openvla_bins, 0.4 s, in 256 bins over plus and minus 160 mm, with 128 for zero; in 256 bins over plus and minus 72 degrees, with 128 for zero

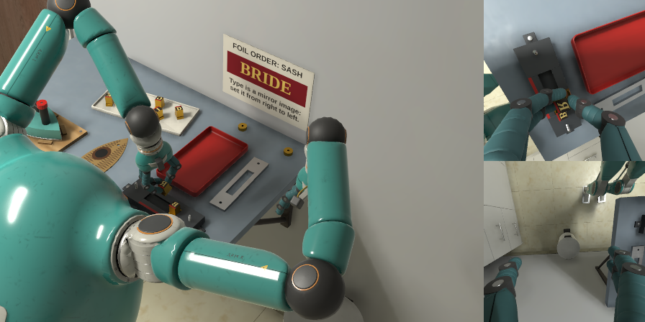R 146 127 1313, -3 73 68, -80 -43 43, 126, tips 0 -75 146, 12 74 147, -12 74 147. L -195 53 1574, 9 59 80, 86 -46 24, 7, tips 0 13 144, 12 -5 143, -12 -17 147. Base. Camera 1207, 3 -73 -68

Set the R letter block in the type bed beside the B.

128 128 128 128 128 128 255 128 128 128 128 128 128 128 128 128 131 150 130 129 129 129 0 128 127 128 128 129 128 128 129 127 128 128 128
